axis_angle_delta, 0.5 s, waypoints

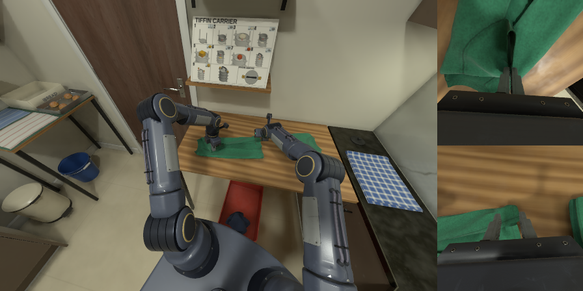R 738 123 76, 57 30 -77, 46 -89 0, 34. L 524 338 42, 0 0 -100, -57 -82 0, 2. Base. Head 29 49. Camera 43 39 719, 58 32 -75, 48 -88 0

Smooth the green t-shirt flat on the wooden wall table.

right position: 0.0 0.0 0.0; rotation: 0.26 0.15 -0.95 0.3
left position: 0.1 0.2 -0.6; rotation: -0.04 0.07 1.00 0.2; gripper: 0.2
base: 0.0 0.0 0.0
head: 0.1 0.0
